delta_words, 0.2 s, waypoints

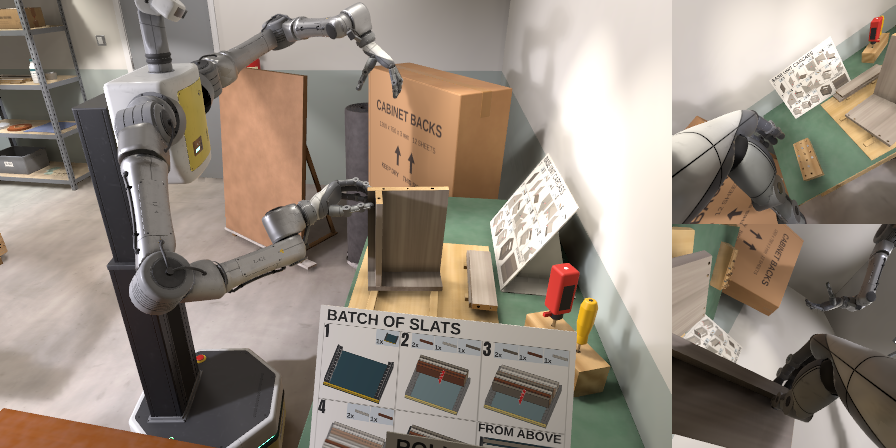R 68 501 1108, 98 -1 -18, 16 -33 93, 10, tips 16 35 135, 26 59 135, 6 63 135, -12 65 132. L 125 323 1594, -17 98 0, -97 -17 18, 104, tips 9 10 133, 25 -112 134, 7 -113 135, -11 -114 132. Base. Camera 1509, -1 45 89, 100 3 0

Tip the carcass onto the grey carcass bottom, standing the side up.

R left 8 down 2 near 31 tipaway 9 tipright 2 close 10t508553468i494473486m499484492r500488496 L right 0t500499501r500500500 B500500501
